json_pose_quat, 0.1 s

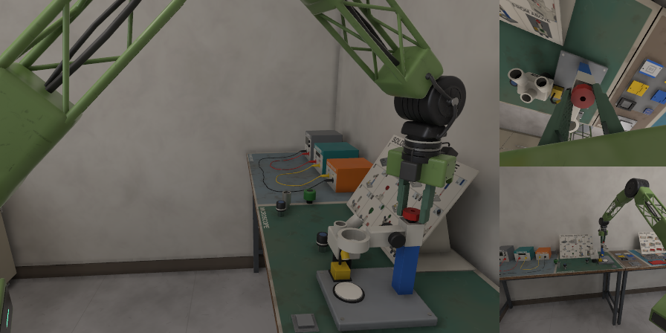R 913 -192 195, 1 0 -100, 10 -99 0, 35. Base. Camera 307 -531 498, 51 81 -29, 84 -53 -2
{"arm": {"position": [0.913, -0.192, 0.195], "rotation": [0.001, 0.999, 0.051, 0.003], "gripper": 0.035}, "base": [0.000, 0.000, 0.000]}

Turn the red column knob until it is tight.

{"arm": {"position": [0.911, -0.192, 0.195], "rotation": [-0.003, 0.992, -0.128, -0.001], "gripper": 0.022}}
